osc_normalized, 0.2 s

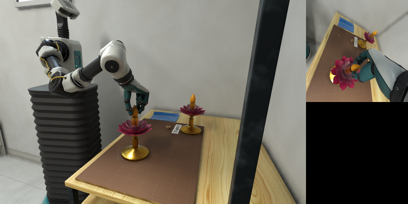R 526 -457 199, -1 0 -100, 58 81 0, 23, tips 15 27 124, 24 65 125, 7 65 125, -10 40 64, -21 39 57. Base. Camera 645 -1087 407, -7 96 -26, 100 8 1

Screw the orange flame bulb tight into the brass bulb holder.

[-0.010, 0.003, -0.001, 0.002, -0.009, -0.564, 0.83, 0.000, 0.000, 0.000, -0.004, -0.007, 0.002, -0.006, -0.006, -0.001, 0.000, 0.001, -0.015, 0.002, 0.000, -0.015, 0.000, 0.000, 0.000]
